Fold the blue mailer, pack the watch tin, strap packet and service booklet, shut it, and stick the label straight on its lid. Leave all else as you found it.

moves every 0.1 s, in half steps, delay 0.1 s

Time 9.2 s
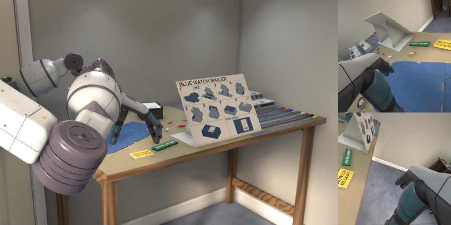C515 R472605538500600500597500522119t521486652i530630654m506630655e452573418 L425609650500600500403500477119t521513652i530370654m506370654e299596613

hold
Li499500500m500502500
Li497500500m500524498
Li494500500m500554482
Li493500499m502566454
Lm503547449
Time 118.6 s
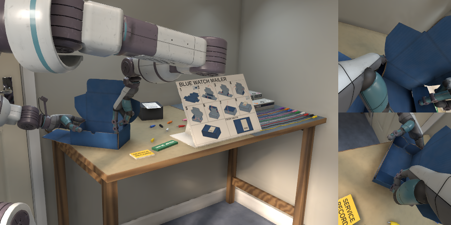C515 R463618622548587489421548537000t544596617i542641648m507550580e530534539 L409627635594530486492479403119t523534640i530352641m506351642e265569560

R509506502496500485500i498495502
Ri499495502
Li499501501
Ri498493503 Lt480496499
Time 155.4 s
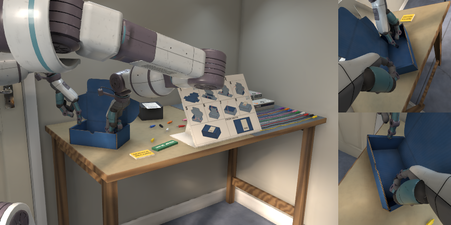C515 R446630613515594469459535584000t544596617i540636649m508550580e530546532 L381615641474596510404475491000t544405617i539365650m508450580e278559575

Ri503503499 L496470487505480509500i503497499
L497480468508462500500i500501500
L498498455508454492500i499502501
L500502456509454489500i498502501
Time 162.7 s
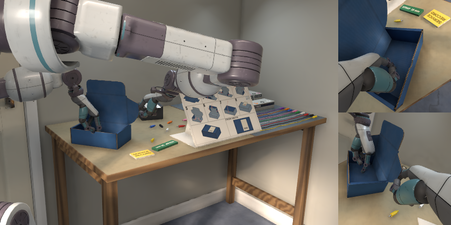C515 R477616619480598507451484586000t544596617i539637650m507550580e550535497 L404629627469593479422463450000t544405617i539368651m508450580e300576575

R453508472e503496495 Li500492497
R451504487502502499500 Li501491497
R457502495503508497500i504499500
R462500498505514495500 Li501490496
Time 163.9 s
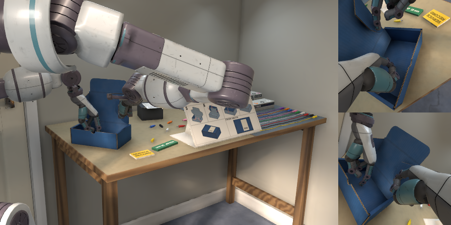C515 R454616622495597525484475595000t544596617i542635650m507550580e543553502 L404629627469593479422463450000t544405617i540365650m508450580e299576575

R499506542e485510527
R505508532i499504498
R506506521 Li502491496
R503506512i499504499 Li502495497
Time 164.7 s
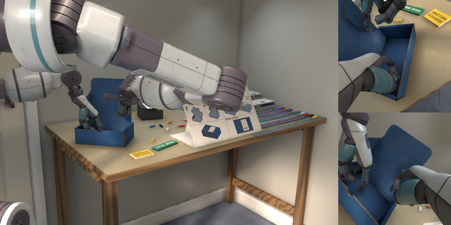C515 R451616623496597526485474595000t544596617i540639649m507550580e541555504 L404630627470593479422463449000t544405617i541352644m508450580e299576575

R478488442489490497500i499500500 Li501508504
R493488458482486497500i500498501 L495498495i501505503
R497490466479484498500i500497501 L495458495i501510505
R506486455483486499500e520454490 L491420496
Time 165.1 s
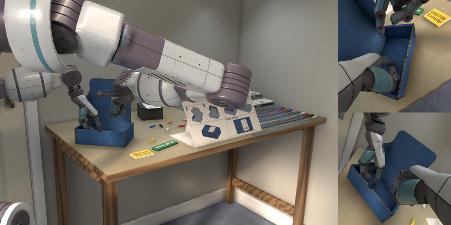C515 R448613611496599515476484596000t544596617i540637649m507550580e544550502 L403627626467592478423460450000t544405617i542357647m508450580e299575576

R526478430 L488398493i498506502
R550470426493498498500 L472406481i498504501e476458517
R571458449489500497500 L455416473
R585450478484500496500 L436436485503500495500
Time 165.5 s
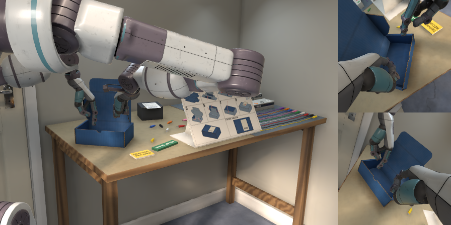C515 R460605597498600508473492596000t544596617i540636650m507550580e551538491 L396604622466591479423460450000t544405617i540364650m508450580e294566579

R590448496482500497500 L419460502508498485500
R571460501485500498500 L409476517514496475500
R534480501491500498500 L406484528519494470500
R508496500 L407492532522494467500
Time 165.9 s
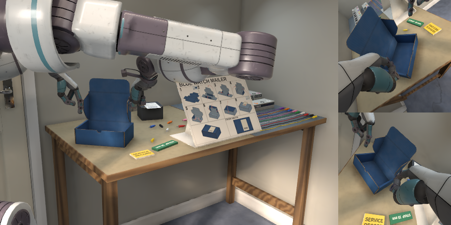C515 R472598597500600500472500596000t544596617i540636650m507550580e554528485 L378599627484598490419481444000t544405617i540364650m508450580e271565568

L410494535523494464500
L431496529519496472500
L465498516
hold
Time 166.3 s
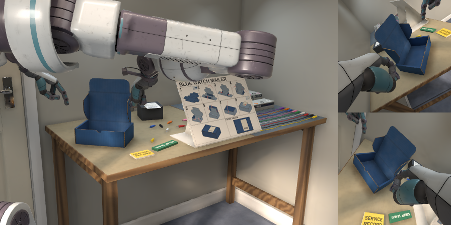C515 R472598597500600500472500596000t544596617i540636650m507550580e554528485 L367598632500600500419500441000t544405617i540364650m508450580e255564554

hold
R502502501
hold
hold
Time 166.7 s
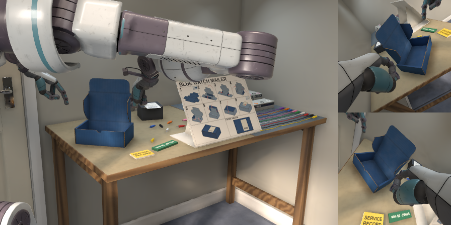C515 R472598597500600500472500596000t544596617i540636650m507550580e554528485 L367598633499600500419499441000t544405617i540364650m508450580e255564554

R497500497 L497502497499500498500
R499500496
hold
hold
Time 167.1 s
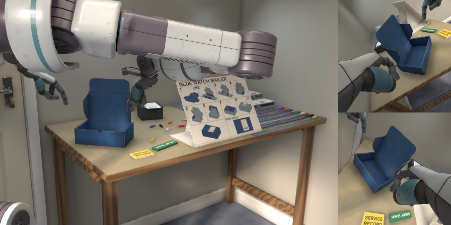C515 R472598596500600500472500596000t544596617i540636650m507550580e554528485 L367598632500600500419500441000t544405617i540364650m508450580e254564553

hold
B503501498
B512507490
B526514478
B538519468
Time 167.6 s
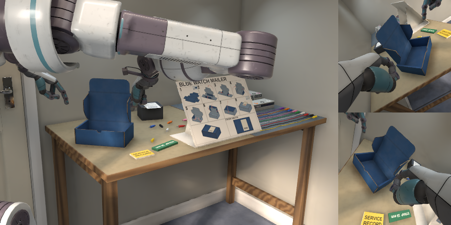C515 R474597597500600500474500597000t544596617i540636650m507550580e552528485 L369597635500600501418500443000t544405617i540364650m508450580e255564563

B542521465
B537519469
B524513480
hold
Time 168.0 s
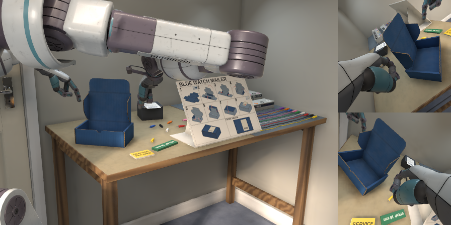C515 R479599609500600499484501599000t544596617i540636650m507550580e548528486 L379599657500600499413500451000t544405617i540364650m508450580e259565590

hold
hold
hold
hold
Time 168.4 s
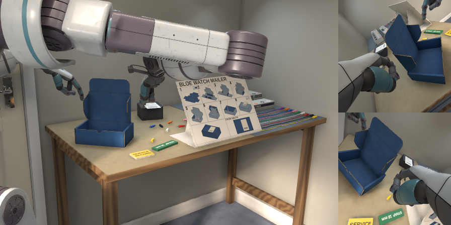C515 R480597605500600500484500599000t544596617i540636650m507550580e548528486 L380597653500600500413500451000t544405617i540364650m508450580e259564589

hold
hold
hold
hold
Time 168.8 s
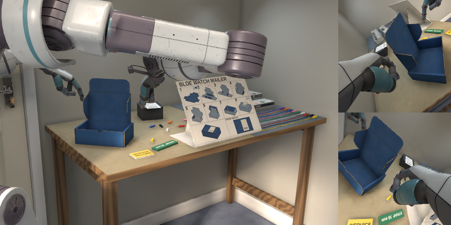C515 R480598607500600500484500599000t544596617i540636650m507550580e548528486 L380598655500600500413500451000t544405617i540364650m508450580e259564590

hold
hold
Lt499511513i498501501m500501509
Lt494544534i494503503m499494538
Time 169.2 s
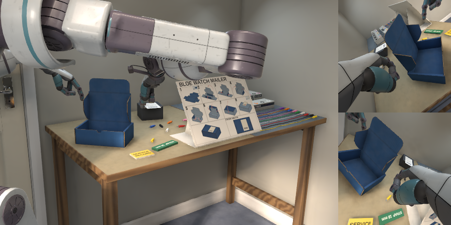C515 R480598607500600500484500599000t544596617i540636650m507550580e548528486 L380598655500600500413500451000t544405618i540364650m508450580e259565590

Lt488578537i491505504m499466564
Lt483590521i492506503m498428561
Lt483567503m499435535
Lt488537495m499460509
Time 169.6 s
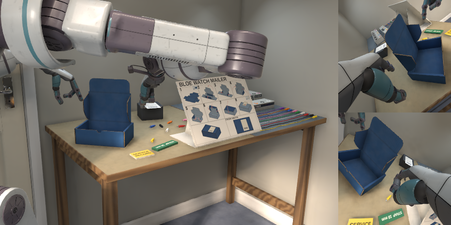C515 R480598607500600500484500599000t544596617i540636650m507550580e548528486 L380598655500600500413500451098t527499656i530370654m506391655e259565590

Lt494515496m500479500
hold
Lt499498500m500498499
L509500511500490500500t500492501i500504501m500508499
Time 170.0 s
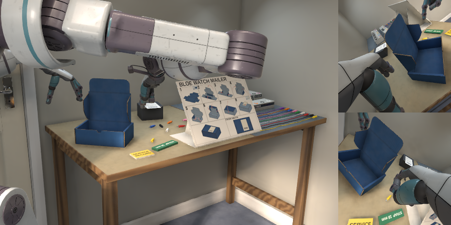C515 R480598607500600500484500599000t544596617i540636650m507550580e548528486 L380598655500600500413500451119t522513652i530370654m506371655e259565590

L521502530500476500500t500489501i500507501m500512500
L528504542500466500500t500489500i500509500m500511500
L532506545500464500500t500490500i500510500m500506500
L532506545503464501500t500495500i500510500m500505500
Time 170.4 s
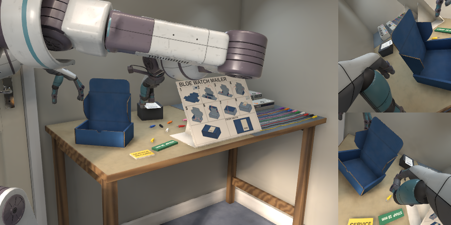C515 R480598607500600500484500599000t544596617i540636650m507550580e548528486 L384599661500600499423500436098t522500653i530380655m506384654e266568593

L532506545503464501500t500495500i500505500m500505500
L531506544503464501500t500497500i500505500m500504500
L533506543501464502500t500495500i500501500m500501500
L539508549501470502500t500493500i500504500m500501500
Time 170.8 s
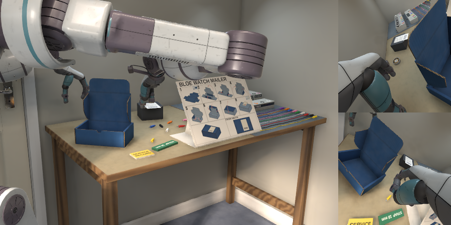C515 R480598607500600500484500599000t544596617i540636650m507550580e548528486 L391600672500600499446499416085t522494653i530389655m506389654e278572598

L547512556503480501500t499500500i500501500
L557516565503490501500t500503500
L565518573502500499500t500504500e579492535
L571518577502506499500e582486536
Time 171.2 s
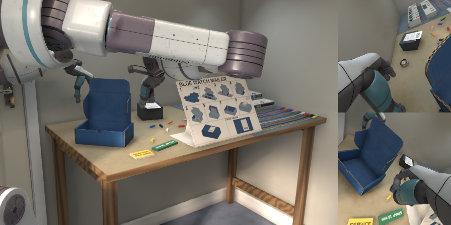C515 R480598607500600500484500599000t544596617i540636650m507550580e548528486 L401603684500600499454499411083t521493653i530390655m506390654e295573604

L571520577503508501500e585486534
L572524574503508501500e590486530
L572524574504506498500e593482527
L571532572504506498500e593482522
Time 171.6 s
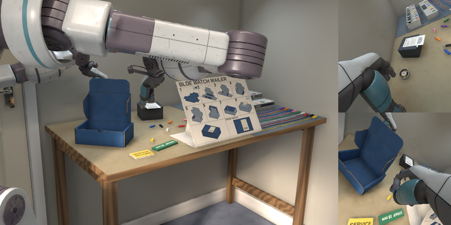C515 R480597607500600500484500599000t544596617i540636650m507550580e548528486 L418608702500600499449499414084t521494653i530390655m506390654e314569611

L567546568
R500500500 L560560562502502499500
L555568555
L537558537
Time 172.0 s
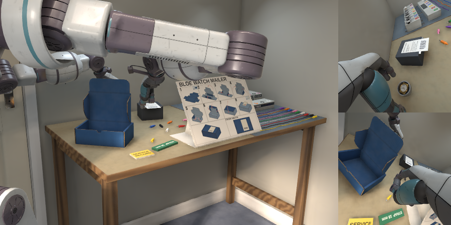C515 R480597607500600500484500599000t544596617i540636650m507550580e548528486 L430618714500600498447498415084t521494653i530390655m506390654e336566614

L517528515
hold
hold
L496508502
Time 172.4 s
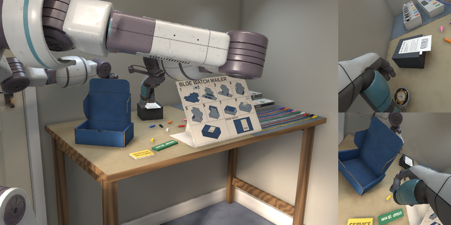C515 R480597607500600500484500599000t544596617i540636650m507550580e548528486 L433623717500600499447500415084t521494653i530390655m506390654e340565614

L498542505
L498574505
L498572501
L500540500
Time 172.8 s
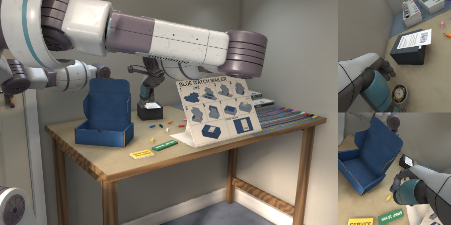C515 R480598607500600500484500599000t544596617i540636650m507550580e548529486 L433635718500600499447499415084t521494653i530390655m506390654e343569612

L498514501
hold
Lm499499501
hold
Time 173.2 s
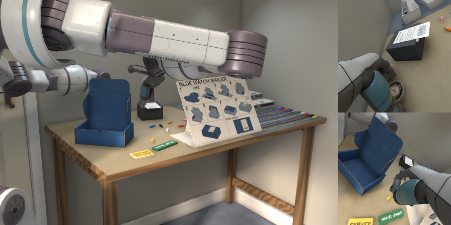C515 R480597606500600500484500599000t544596617i540636650m507550580e548528486 L433636718501600501447501415084t521494653i530389655m506390654e343569611

Lt500497500i500502500m499501501
Lt500493500i500505500m500505500
Lt500490500i500508500m500508500
Lt500488500i500510500m500511500
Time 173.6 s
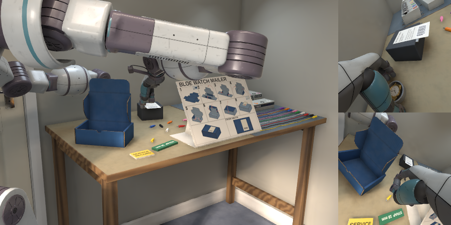C515 R480598607500600500484500599000t544596617i540636650m507550580e548528486 L433636718501600501447501415079t521492653i530393655m506392654e343569611

Lt500488500i500512500m500512500
Lt500489500i500512500m500511500
Lt500490500i500512500m500511500
Lt500491500i500512500m500511500
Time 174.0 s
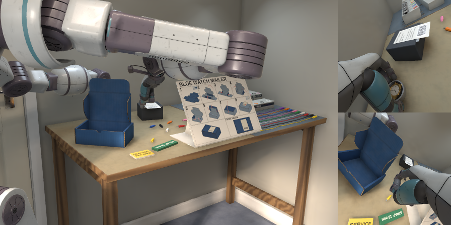C515 R480598607500600500484500599000t544596617i540636650m507550580e548528486 L433636718501600500447501415056t521481653i530403655m506407654e343569611

Lt500496500i500512500m500501500
Lt500498500i500501500
Lt501491499i500503499m500501499
Lt501484498i500507498m500505499
Lt501484497i500509498
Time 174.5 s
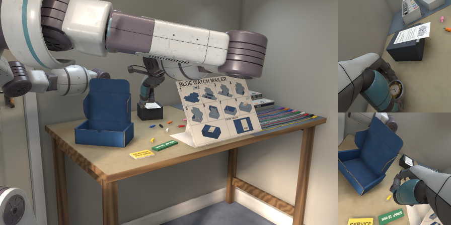C515 R480598606500600500484500599000t544596617i540636650m507550580e548528486 L433636718501600500447501415050t521478653i530407655m506409654e343569611

Lt501483497i500512498m500508498
Lt501483497
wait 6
L499502498
L497488499
L495448498e474486511
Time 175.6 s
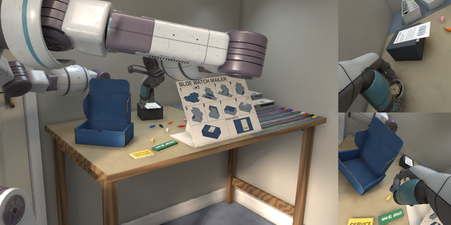C515 R480598607500600500484500599000t544596617i540636650m507550580e548528486 L433635718500600500447500415048t522478653i530408655m505410654e343569611

L490408491e457478516
L476396473e434486512
L458412455e415500503
L441432440
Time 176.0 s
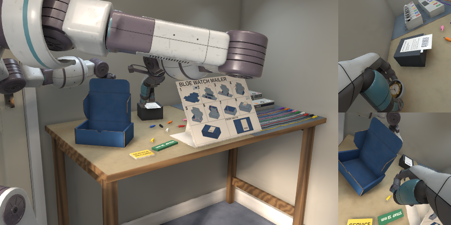C515 R480597607500600500484500599000t544596617i540636650m507550580e548528486 L429617714500600501447501415048t522478653i530408655m505410654e329567614

L431446431498498501500
L425466423498496501500
L425476418497496499500
L425482418496494500500
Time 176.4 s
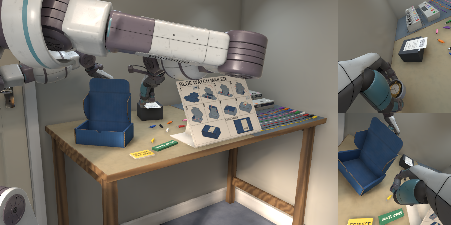C515 R480598607500600500484500599000t544596617i540636650m507550580e548528486 L414607699500600502449501414048t522478653i530408655m505411654e306572608

L425486416496494502500e404510466
L426488414496496502500e406504465
L430490410e410504461
L439494404e415506457
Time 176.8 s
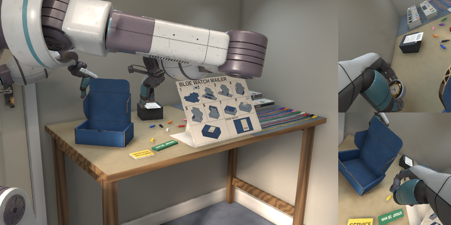C515 R480597607500600500484500599000t544596617i540636650m507550580e548528486 L399604681500600501452501412048t522478653i530408655m505411654e286574600

L446496401498504501500e419502455
L451498397498508501500
L455500395496508502500
L457502395496508500500
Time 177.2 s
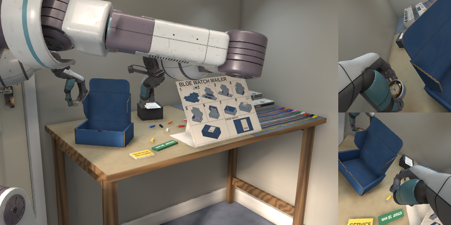C515 R480597607500600500484500599000t544596617i540636650m507550580e548528486 L387603660500600502449501414048t522478653i530408655m505411654e269574590

L464502396498510501500
L483504401498516501500
L508508408498522501500e470494480
L530510421501530502500
